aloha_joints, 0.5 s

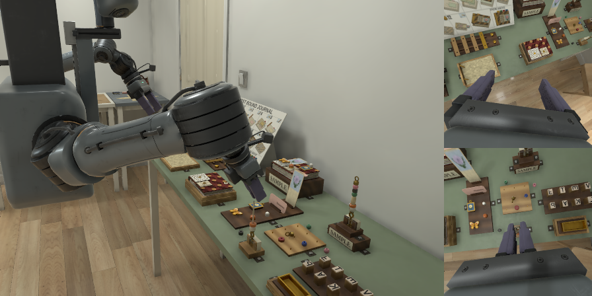R joints 124 54 -111 131 -73 -10 -17, 480 -234 171, 50 2 -86, 4 -100 0, 12. L joints 58 110 -28 132 -66 29 -75, 369 386 279, 48 -33 -81, -50 -86 5, 94. Torso joints 379. Base. Camera 35 -955 572, 40 86 -31, 91 -42 2
[1.013, 1.920, -0.488, 2.311, -1.154, 0.505, -1.306, 1.00, 2.167, 0.937, -1.945, 2.279, -1.282, -0.167, -0.296, 0.13, 0.379, 0.000, 0.000, 0.000]

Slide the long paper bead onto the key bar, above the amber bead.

[1.013, 1.920, -0.488, 2.311, -1.154, 0.505, -1.306, 1.00, 2.199, 0.917, -1.962, 2.311, -1.275, -0.146, -0.253, 0.10, 0.379, 0.000, 0.000, 0.000]
